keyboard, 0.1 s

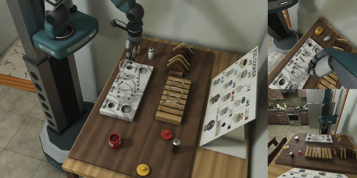R -25 872 986, -24 80 -55, 32 60 73, 2, tips 15 37 124, 21 54 125, 4 54 125. Base. Camera 1066, 0 73 68, 100 0 0

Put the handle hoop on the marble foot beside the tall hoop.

> f3 x1
